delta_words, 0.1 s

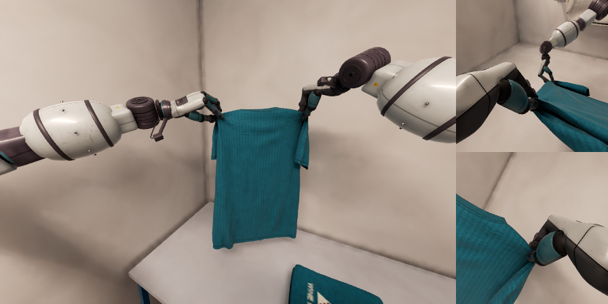R 321 7 670, -6 84 53, -9 -54 84, 0, tips 21 48 154, 30 63 155, 4 59 153. L -41 12 602, 68 37 63, -65 70 29, 0, tips 23 -48 154, 31 -67 156, 6 -61 153. Base. Head 17 14. Camera 787, 0 25 97, 100 0 0

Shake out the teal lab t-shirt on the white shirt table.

R right 9 down 6 away 7 tipright 1t505538482i499474488m503491495 L right 13 down 6 near 17 ccw 1 tipright 3t503464483i497529486m501508495 B500500500
